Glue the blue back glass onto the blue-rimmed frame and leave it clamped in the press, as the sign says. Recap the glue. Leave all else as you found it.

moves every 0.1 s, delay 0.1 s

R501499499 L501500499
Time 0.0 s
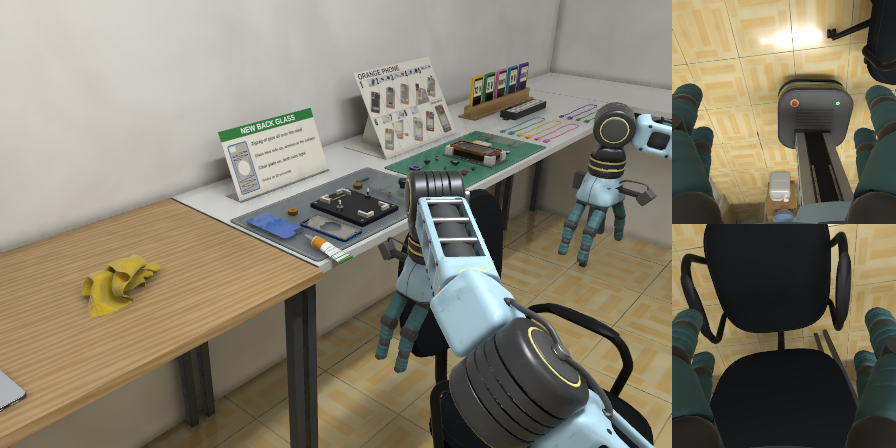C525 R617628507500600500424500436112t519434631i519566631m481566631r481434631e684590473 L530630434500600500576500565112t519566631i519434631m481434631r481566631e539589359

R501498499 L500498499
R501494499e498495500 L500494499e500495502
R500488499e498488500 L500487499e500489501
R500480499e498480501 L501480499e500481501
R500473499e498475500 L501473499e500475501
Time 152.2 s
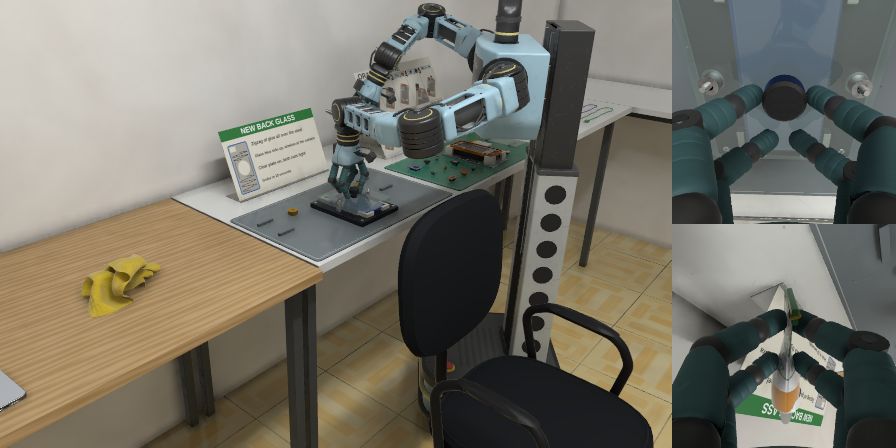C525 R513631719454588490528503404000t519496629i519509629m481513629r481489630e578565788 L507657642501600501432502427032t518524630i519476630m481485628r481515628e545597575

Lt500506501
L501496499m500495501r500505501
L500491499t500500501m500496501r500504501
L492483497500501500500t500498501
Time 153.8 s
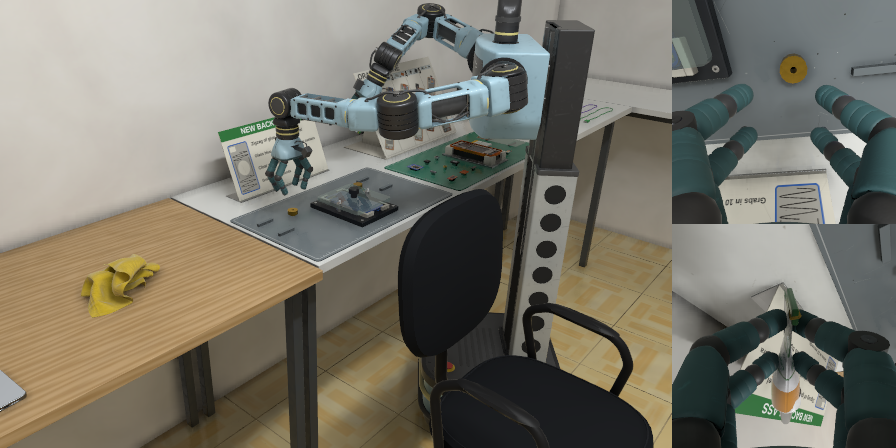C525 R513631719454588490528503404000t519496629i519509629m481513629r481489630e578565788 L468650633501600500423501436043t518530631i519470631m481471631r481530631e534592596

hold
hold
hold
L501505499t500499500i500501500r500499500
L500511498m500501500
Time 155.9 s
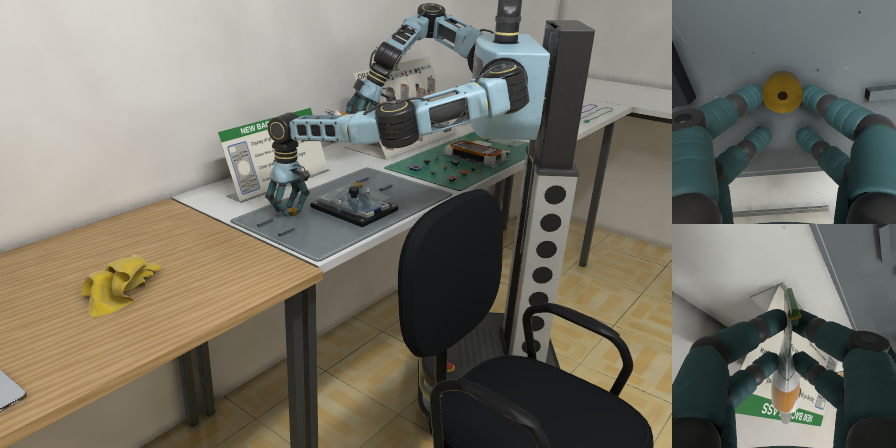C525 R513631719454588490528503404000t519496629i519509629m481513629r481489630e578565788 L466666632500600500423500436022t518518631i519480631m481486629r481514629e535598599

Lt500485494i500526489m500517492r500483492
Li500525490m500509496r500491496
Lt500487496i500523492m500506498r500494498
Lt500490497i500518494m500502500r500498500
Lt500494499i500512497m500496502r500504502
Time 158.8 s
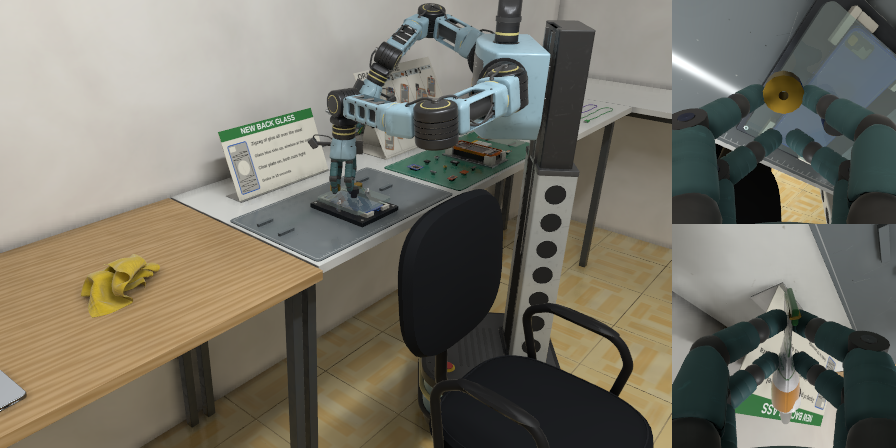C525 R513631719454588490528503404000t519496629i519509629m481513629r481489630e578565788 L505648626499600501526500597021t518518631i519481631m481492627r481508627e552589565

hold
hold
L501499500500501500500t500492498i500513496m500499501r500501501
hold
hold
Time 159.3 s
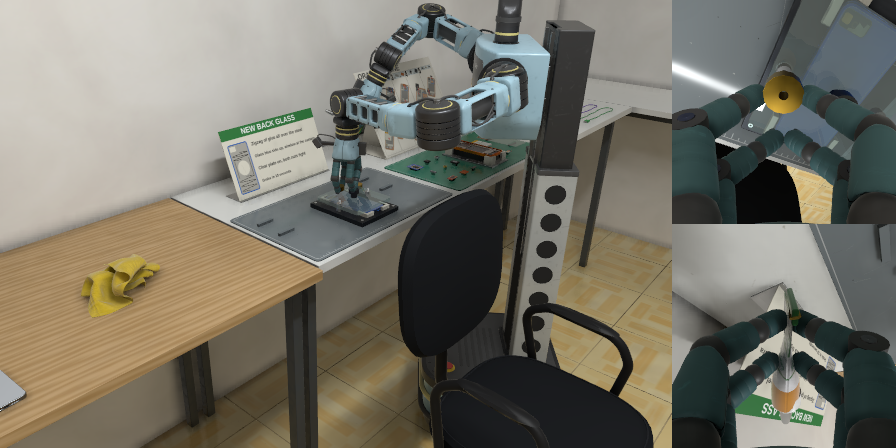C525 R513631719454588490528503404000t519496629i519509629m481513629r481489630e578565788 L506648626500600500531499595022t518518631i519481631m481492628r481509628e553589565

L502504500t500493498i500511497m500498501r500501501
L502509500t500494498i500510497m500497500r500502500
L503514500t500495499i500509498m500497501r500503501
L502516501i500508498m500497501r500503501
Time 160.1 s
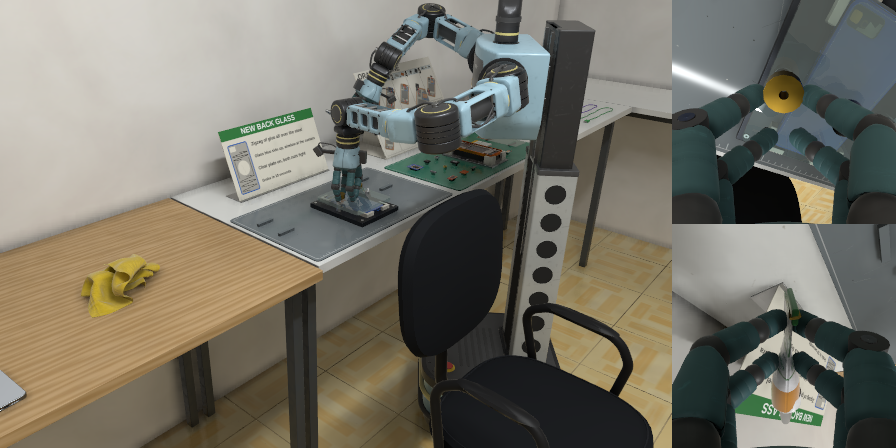C525 R513631719454588490528503404000t519496629i519509629m481513629r481489630e578565788 L506654626500600500531500595022t518518631i519480631m481488629r481512629e553591565

Lt500495499i500509498m500500499r500500499
Lt500492498i500513496m500504499r500496499
Lt500489497i500517494m500509497r500491497
Lt500489496
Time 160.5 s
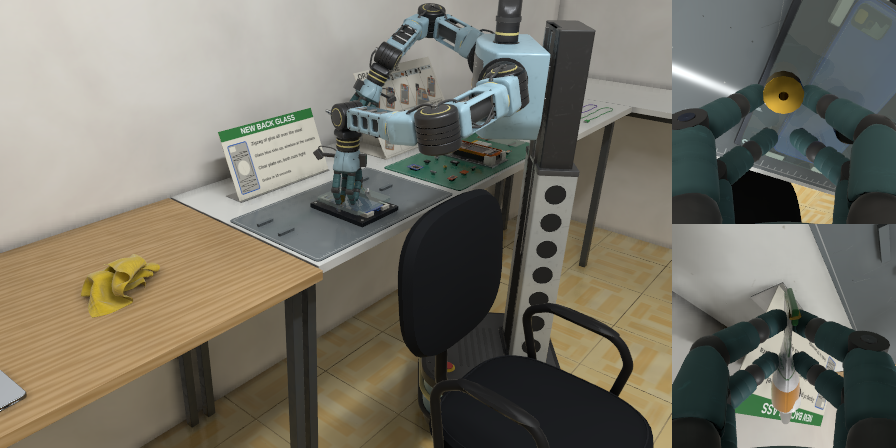C525 R513631719454588490528503404000t519496629i519509629m481513629r481489630e578565788 L506656626500600500531500595022t518518631i519480631m481489629r481511629e553592565

Lt500491497i500515495m500504499r500496499
Lt500493498i500513496m500498501r500502501
L501500500500501500500t500495499i500510497m500495502r500505502
L500500499500506500500t500496499i500508498m500494502r500506502
L500501497499514500500t500496499i500507498m500494502r500506502
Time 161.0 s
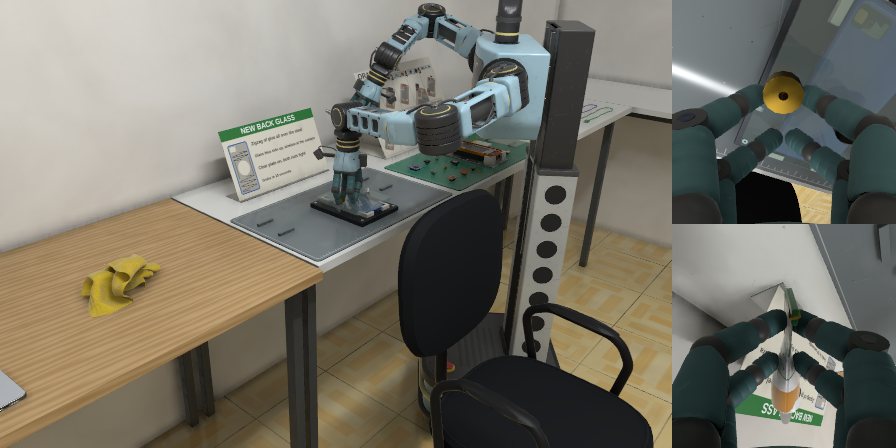C525 R513631719454588490528503404000t519496629i519509629m481513629r481489630e578565788 L506656626500600500533500595022t518518631i519480631m481489629r481511629e553592565

L498501495499530500500t500497499i500506498
L496501493499547500500t500496499i500507498m500498500
L494501492500560500500t500495498i500509497m500501499r500499499
L493501492500567500500t500494498i500511497m500503499r500497499
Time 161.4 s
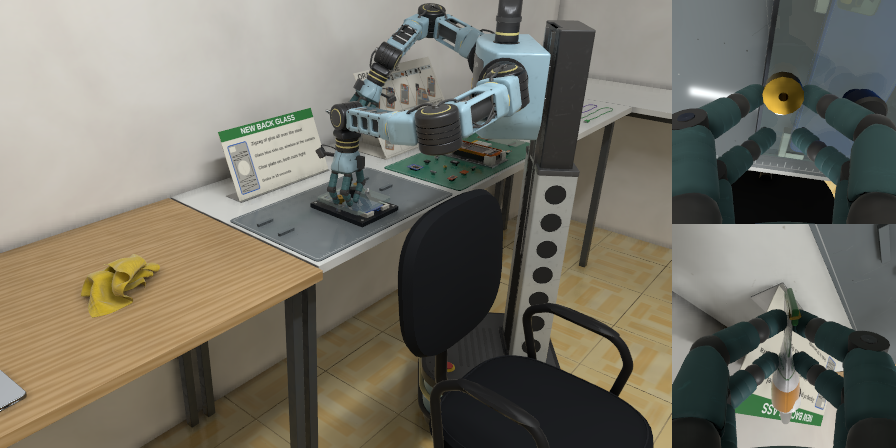C525 R513631719454588490528503404000t519496629i519509629m481513629r481489630e578565788 L505656624500600500566500575022t518518631i519480631m481486630r481514630e553592565

L491500494500569500500t500493497i500512496m500504498r500495498
L490500496500570500500t500491497i500515495m500506498r500494498
L489500498500571500500r500495498e494496505
L489500500500571500500i500516494m500504498r500496498
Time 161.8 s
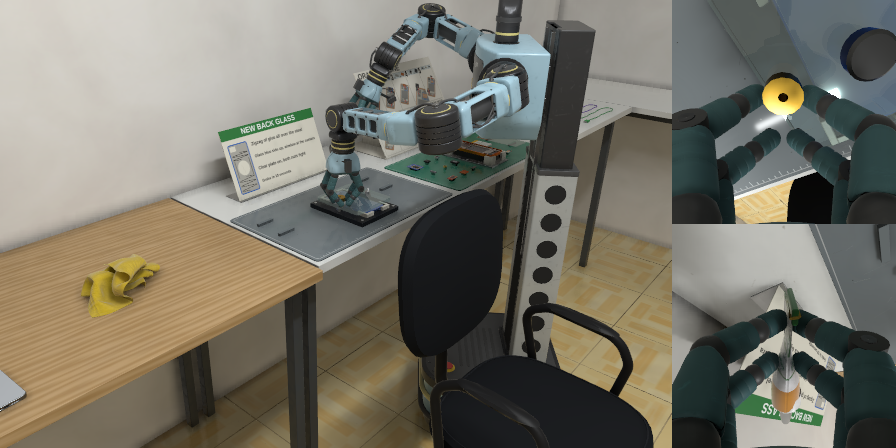C525 R513631719454588490528504404000t519496629i519509629m481513629r481489630e578565788 L503656623500600500598500521021t519518631i519481631m481491628r481509628e553591565

L490500502500570500500i500515495m500502499r500498499
L491500504499567500500t500493499i500511497
L494500504499550500500t500498499i500504499m500500501r500500501
Lt500501500i500499500m500498501r500502501
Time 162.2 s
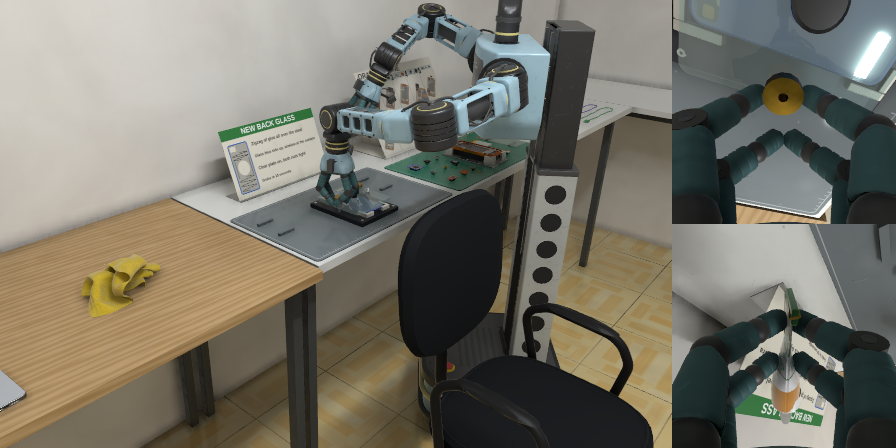C525 R513631719454588490528504404000t519496629i519509629m481513629r481489630e578565788 L499656623500600500584500446022t519518631i519480631m481492627r481507627e550590568

Lt500503500i500497500m500496501r500504501
L501500501500505500500t500505500i500495500m500494500r500506500
Lt500506500i500495500m500489502r500511502
Lt500503500i500498500m500489502r500511502
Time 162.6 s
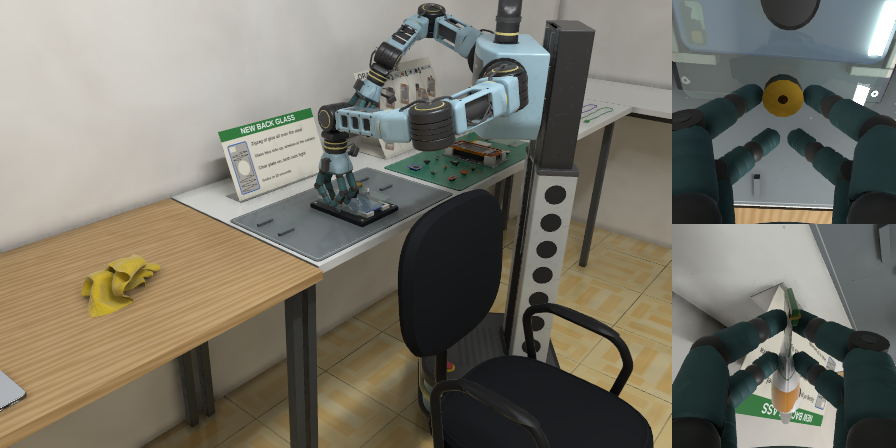C525 R513631719454588490528503404000t519496629i519509629m481513629r481489630e578565788 L499656624500600500577500437029t519522631i519477631m481488628r481512628e550590568

Lm500491502r500509502
L502499499500496500500m500494502r500506502
L504499498500478500500m500496501r500504501
L507499496500457501500
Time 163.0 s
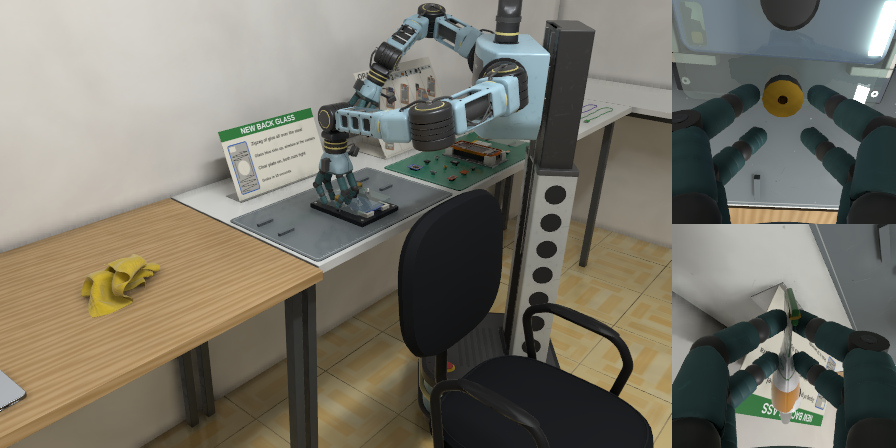C525 R513631719454588490528503404000t519496629i519509629m481513629r481489630e578565788 L499656624500600500578500438033t519524631i519475631m481478631r481522631e550591568

L510500496500440501500
L512500497500431501500
L513499499500428500500e505500495
L513499502500426500500e503499497
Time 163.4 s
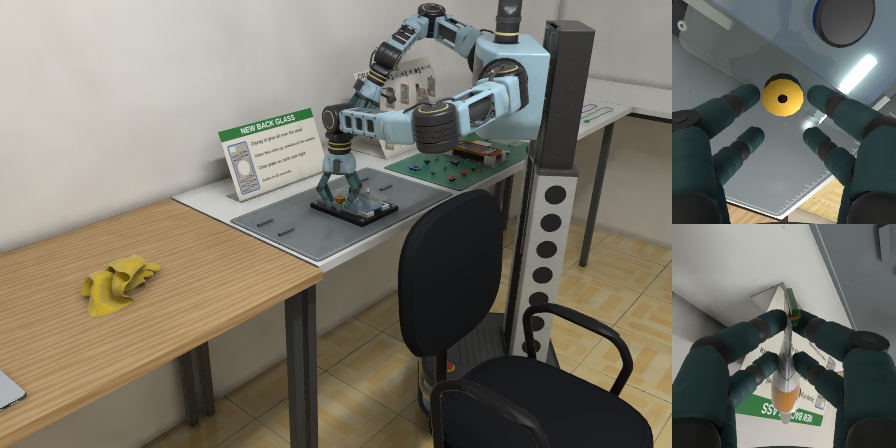C525 R513631719454588490528503404000t519496629i519509629m481513629r481489630e578565788 L501656623500600500600500492033t519524631i519475631m481476631r481524631e552591566

L512499505500426500500
L511500506500426500500
L510500508500426500500
L508500509500429500500
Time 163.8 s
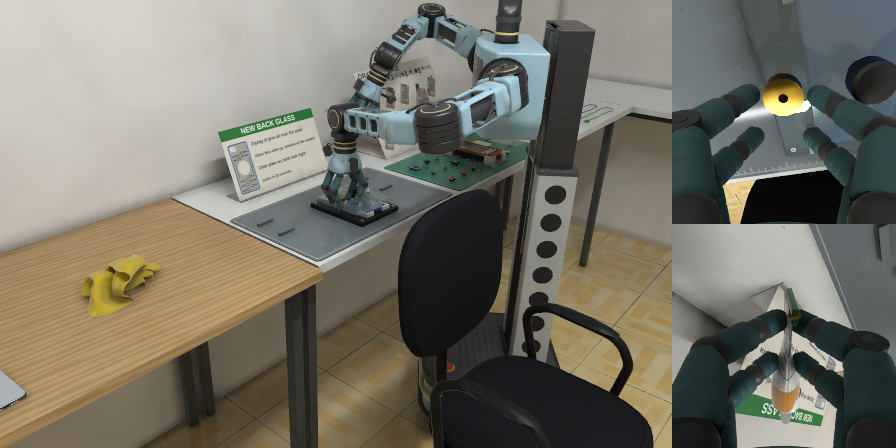C525 R513631719454588490528503404000t519496629i519509629m481513629r481489630e578565788 L505656624500600500571500571033t519524631i519475631m481476631r481524631e553591565

L506499507500447501500
hold
hold
L501500501500495500500
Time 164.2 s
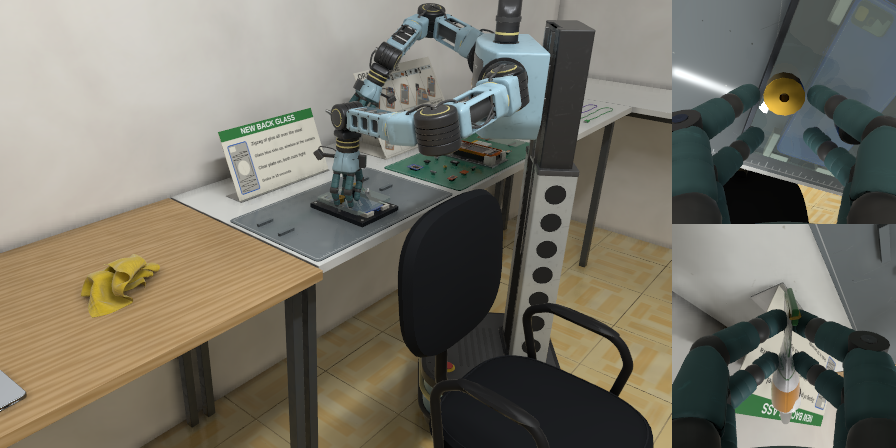C525 R513631719454588490528503404000t519496629i519509629m481513629r481489630e578565788 L506656626500600500533501594033t519524631i519475631m481476631r481524631e553592566

L501500500
hold
hold
Lt500495500i500506500m500504500r500496500
hold
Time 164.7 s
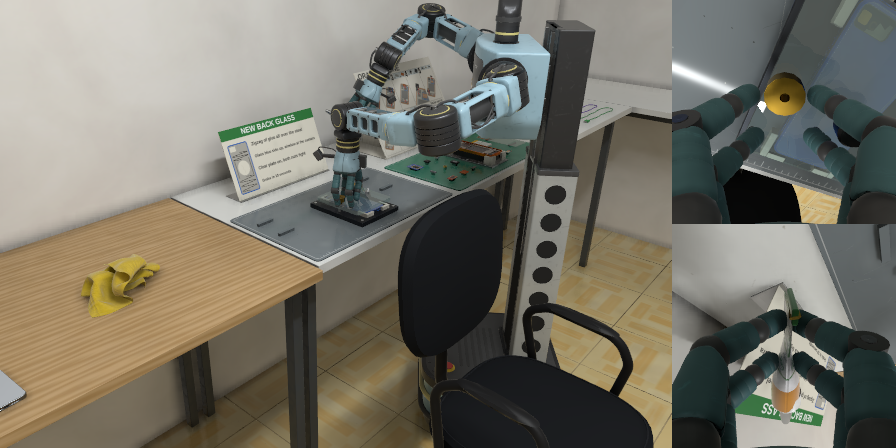C525 R513631719454588490528503404000t519496629i519509629m481513629r481489630e578565788 L506656626500600500531500595032t519524631i519475631m481476631r481524631e553592566

Lt500495500i500506500m500504500r500496500
Lt500501500i500505500m500504500r500496500
Lt500495499i500508498m500505499r500495499
Lt500486495i500521491m500518493r500482493
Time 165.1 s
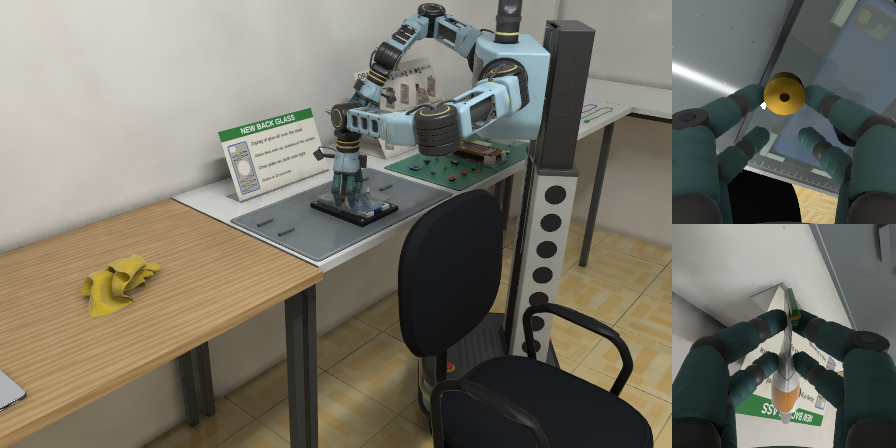C525 R513631719454588490528503404000t519496629i519509629m481513629r481489630e578565788 L506656626500600500531500595024t519521631i519480632m481482631r481518631e553592566

L501499500500501500500t500478490i500532483m500528485r500472485
L500498500501506500500t500479491i500530484m500523488r500477488
Ri501485493m501481491r501518491 L499497498501514500500t500481493i500528487m500512494r500488494
L498497496501531500500t500483494i500526488m500509496r500490496
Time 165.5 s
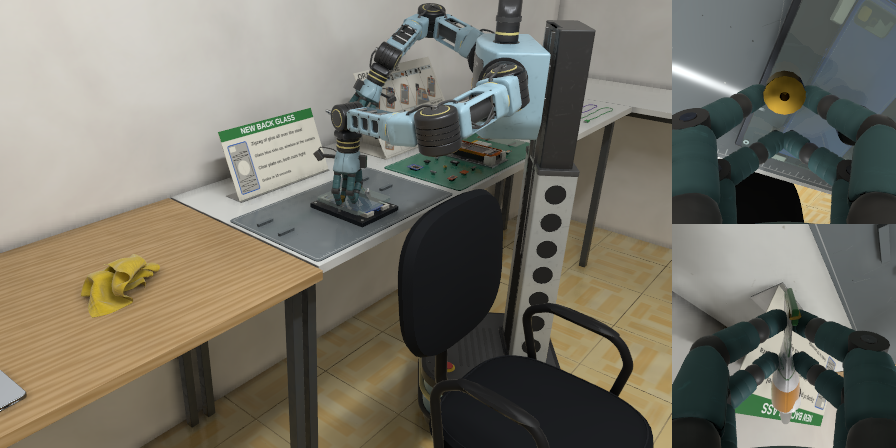C525 R513631719454588490528503404000t519496629i519509629m481513629r481489630e578565788 L506657626500600500536500593020t518518630i519482631m481495626r481505626e553592566

L496498494501548500500t500485495i500524490m500508497r500492497
L494498493500561501500t500486495i500522491m500506498r500494498
L492498494500567501500t500487496i500521492m500505498r500495498
L491498495500569501500t500488497i500519493m500503499r500497499e497495502
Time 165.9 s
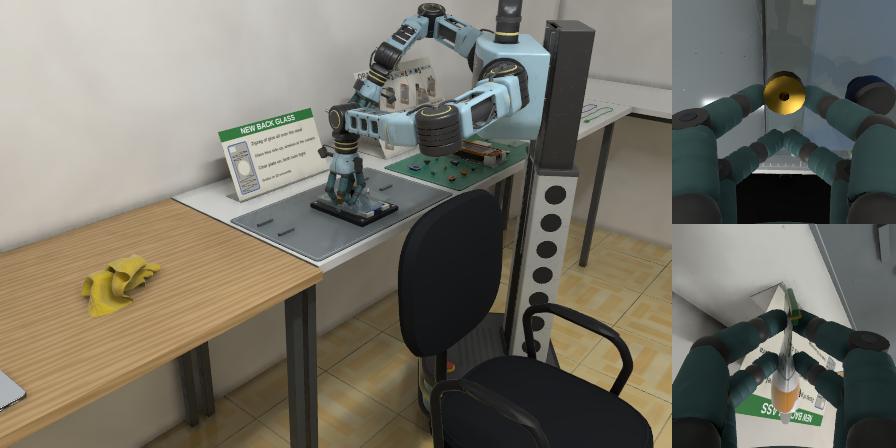C525 R513631719454588490528504404000t519496629i519509629m481513629r481489630e578565788 L505656623500600500578500562021t518518631i519481631m481494627r481506627e553592565

L490498497500570500500t500490497i500517494m500502500r500499500e496496503
L490498499501571500500t500491497i500515494m500499500r500501500e494495505
L490499501501571500500t500493498i500513496m500498501r500503501
L490499503501571500500t500495498i500511496m500496501r500504501
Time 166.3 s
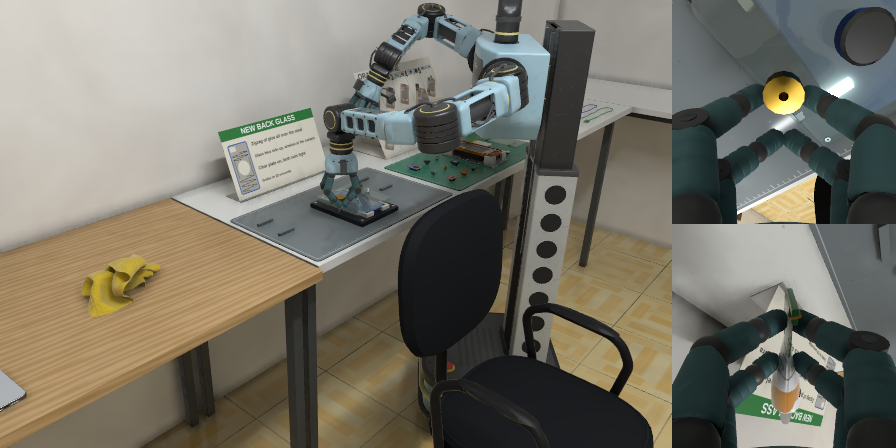C525 R513631719454588490528504404000t519496629i519509629m481513629r481489630e578565788 L502656622501600500600499503022t518518631i519480632m481493627r481507627e552591566

L491498505500568501500t500496499i500508498
L494498505500551501500t500499500i500503499m500499500r500499500
Lt500501500i500499500m500501499r500499499
L500498502500514500500t500503500i500498500m500499500r500501500
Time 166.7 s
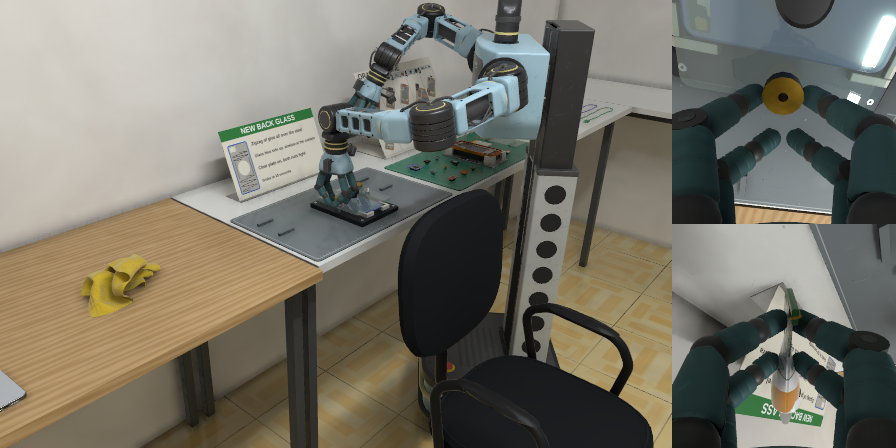C525 R513631719454588490528504404000t519496629i519509629m481513629r481489630e578565788 L499656623500600500582500443024t518519631i519479632m481490628r481509628e551590567

Lt500505500i500496500m500497500r500504500
Lt500506500i500495499m500490502r500511502
Lt500503499i500498499m500489502r500511502
Li500500499m500490502r500510502
